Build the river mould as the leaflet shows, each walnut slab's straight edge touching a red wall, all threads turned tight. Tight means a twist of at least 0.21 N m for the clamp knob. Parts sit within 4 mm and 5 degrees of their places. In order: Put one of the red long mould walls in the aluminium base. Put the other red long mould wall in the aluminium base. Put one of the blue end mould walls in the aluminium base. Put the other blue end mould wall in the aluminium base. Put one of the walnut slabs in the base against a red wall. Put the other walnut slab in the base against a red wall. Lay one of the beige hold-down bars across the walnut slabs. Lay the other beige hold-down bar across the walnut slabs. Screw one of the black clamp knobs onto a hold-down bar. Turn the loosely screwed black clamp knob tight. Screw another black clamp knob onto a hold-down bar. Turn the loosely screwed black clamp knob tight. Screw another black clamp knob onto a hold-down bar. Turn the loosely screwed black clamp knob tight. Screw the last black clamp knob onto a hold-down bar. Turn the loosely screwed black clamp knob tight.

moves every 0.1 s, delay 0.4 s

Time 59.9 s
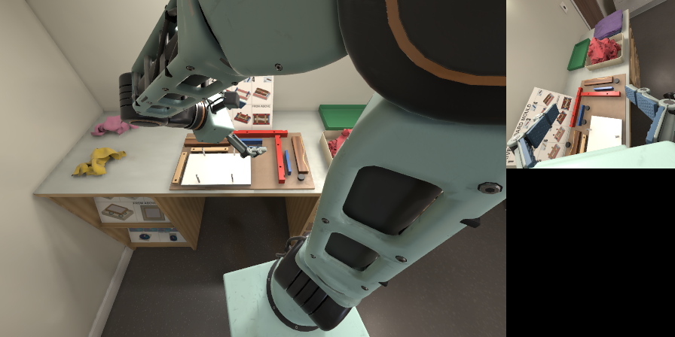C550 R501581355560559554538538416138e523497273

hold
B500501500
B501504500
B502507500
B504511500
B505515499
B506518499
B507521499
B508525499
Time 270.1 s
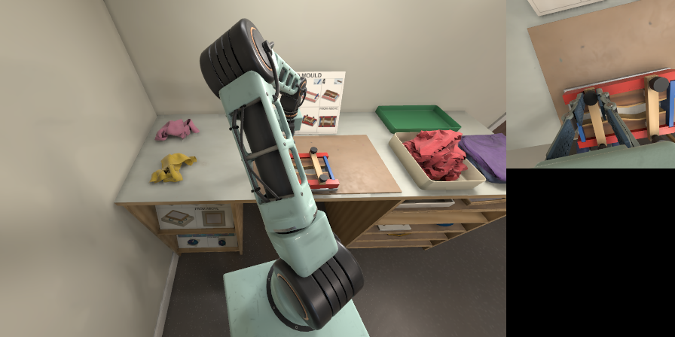C550 R531642396499600500600501500028e495530328

R500500499500499499509e496502500
Re496502500
R500500500500500500500
R500500500500496500507
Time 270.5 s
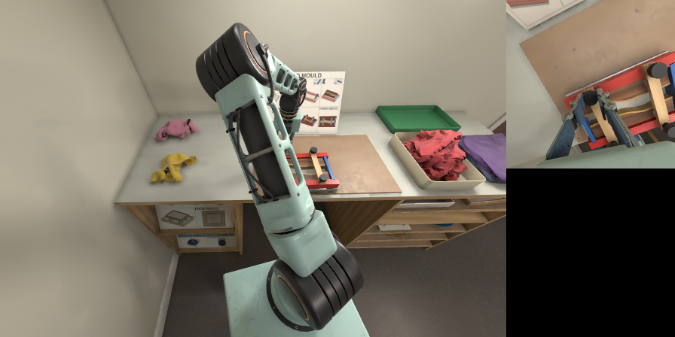C550 R531642396500600500599500489028e494531328

R500500500500475500500
R500500500500453500500
R501500500500443500500
R500500500500441500500
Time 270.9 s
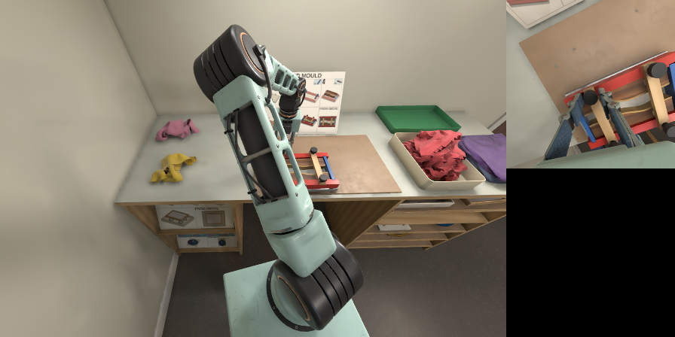C550 R531642396500600500599500490037e493531328

R500500500499442500500
R500500500499441500500
R500499500500441500500
R500499500500442500500
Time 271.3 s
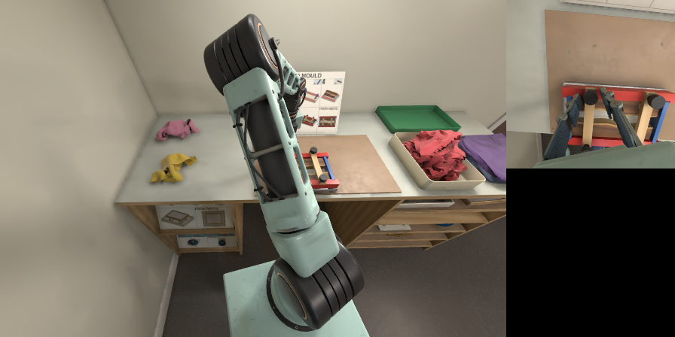C550 R531642396500600500588500548044e499527328

R500500500500442500500
R500500501500443501500
R500500500500442500500
R500500500500441500500
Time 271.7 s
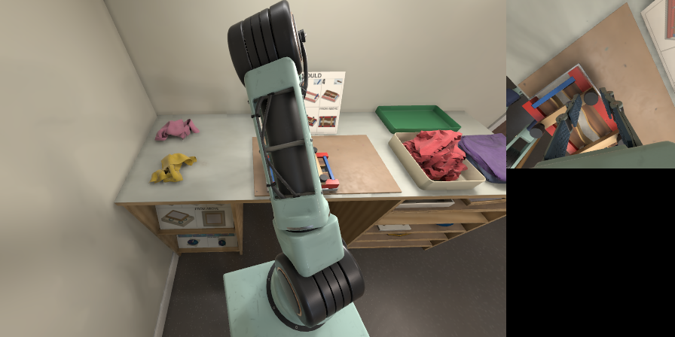C550 R531642396500600500517500599044e507523327

R500500500499442500500
R501500500499441500500
R500500500500442500500e514498499
R500500500500442500500
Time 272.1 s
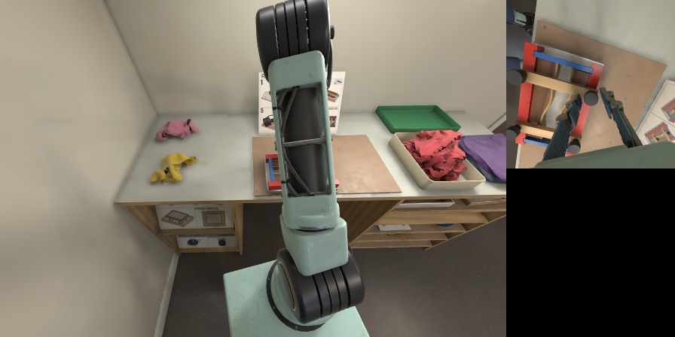C550 R531642396500600500434500575044e516521326

R500500500500441500500
R500500500500441500500
R500500500500442500500
R500500500499441500500
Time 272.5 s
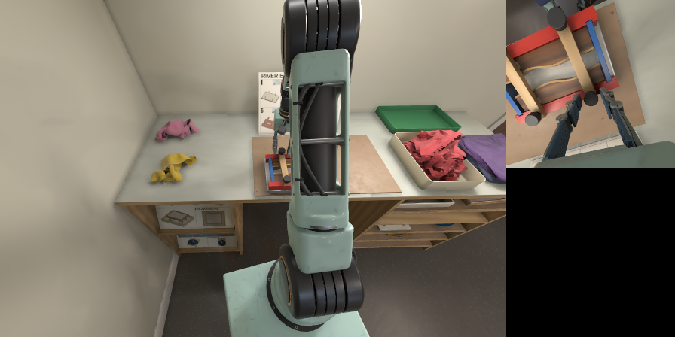C550 R531642396500600500400500506044e523520326

R500500500499442500500
R500500500500446500475
R500500500500469500500
R500500500500495500500
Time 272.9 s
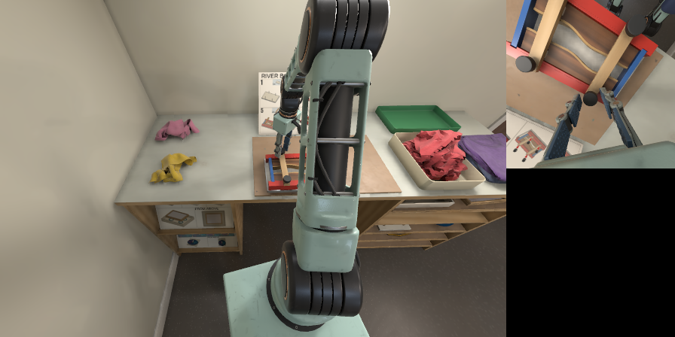C550 R531642396500600500433500426044e531519326

R500500500500525500500
R500500499500548500500
R500500499500557500500
R500500499500560500500
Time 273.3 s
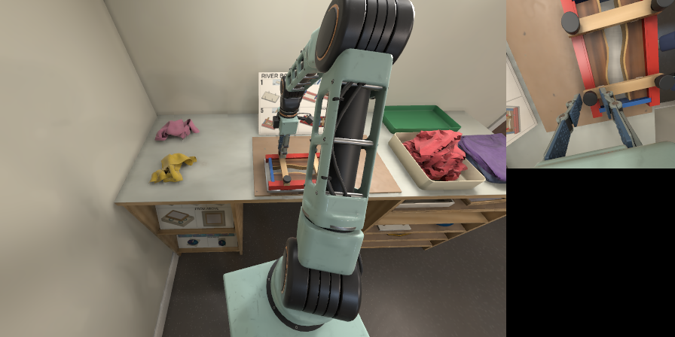C550 R531642396500600500510500401038e537520326

R500500499500559500500
R500500499500558500500
R500500499500559500500
R500500499500559500500
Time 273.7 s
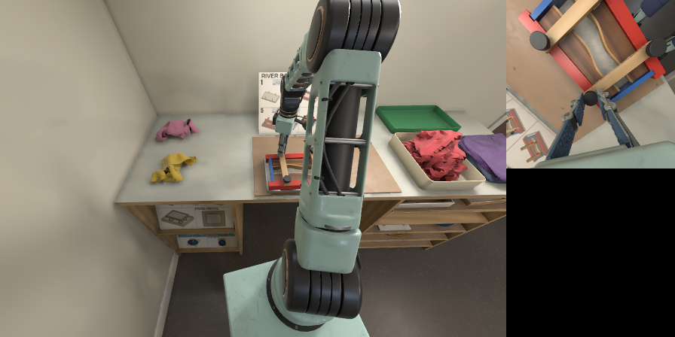C550 R531642396500600500453500412028e532519326

R500500499500559500500
R500500499500559500500
R500500499500558500500
R500500499500559500500e478504500
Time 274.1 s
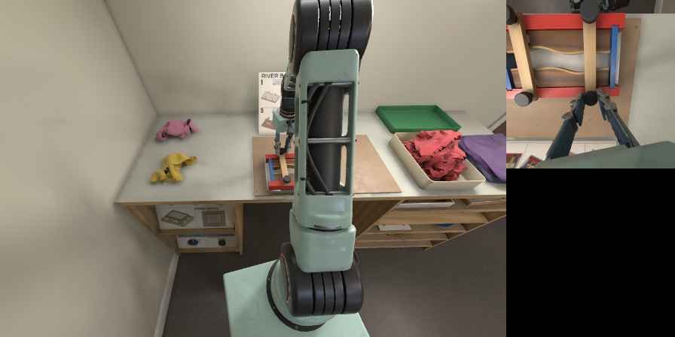C550 R531642396500600500402500482028e525520326

R500500499500558500500
R500500499500558499500
R500500499500559499500
R500500499500559500500
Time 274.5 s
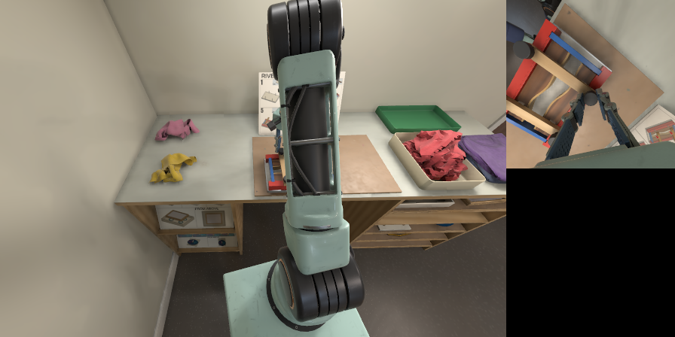C550 R531642396500600500417500556028e517521327

R500500499500558500500
R500500499500558499500
R500500499500559499500
R500500498500558499500
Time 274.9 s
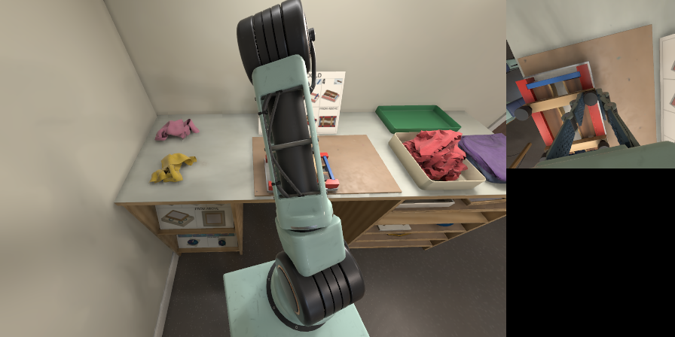C550 R531642396499600500493500600028e508523327

R500500498500558499500
R500500498500555499500
R500500500500534500500
R500500500500512500500
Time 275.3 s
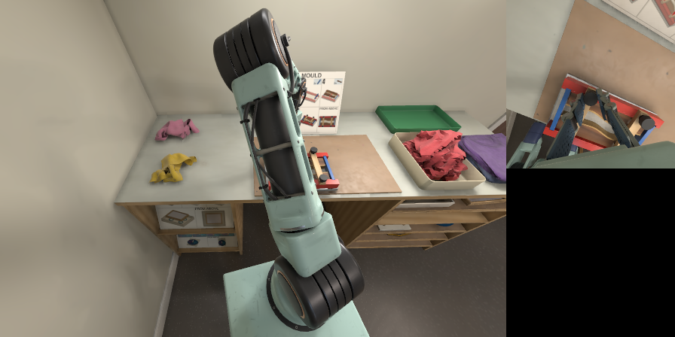C550 R531642396499600500573500568028e500527328

R500500500500503500500
hold
R500500500500501500516
hold
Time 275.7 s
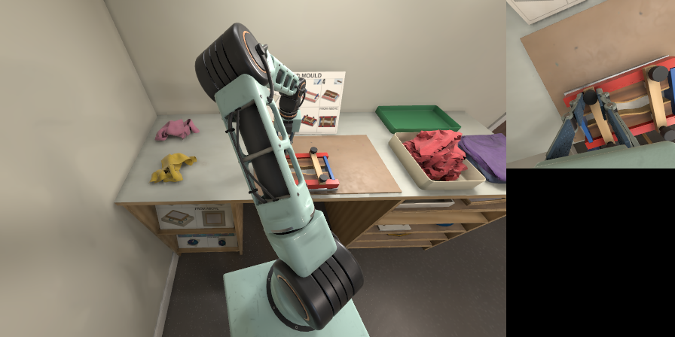C550 R531642396500600500600500492028e494531328

hold
hold
R500499500500500500540
R500492500500500500540
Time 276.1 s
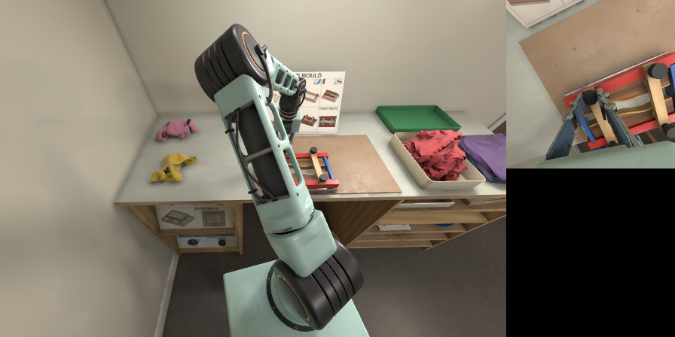C550 R531642396500600500600500491028e493531328

R500484500500500500540
R500474500500500500540
R500467500500500500540
R500466500500500500540
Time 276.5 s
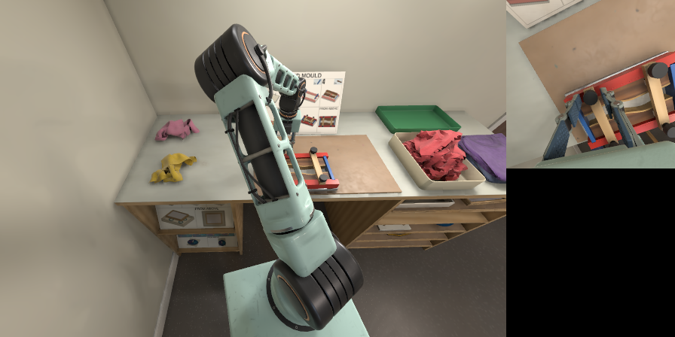C550 R531642396500600500600500490046e493531328

R500469500500500500535
R500475500
R500483500
R500492500
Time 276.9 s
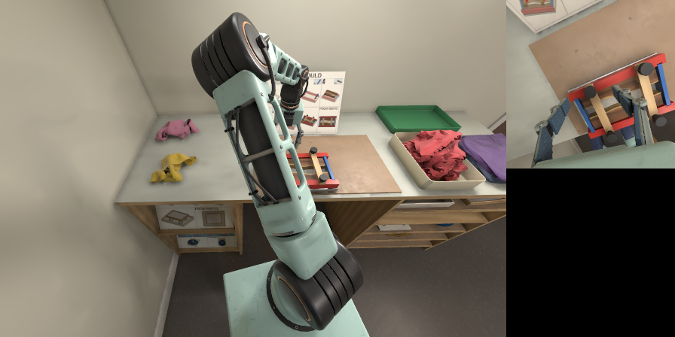C550 R531632396500600500600500490103e494527324

R500498500
hold
hold
hold
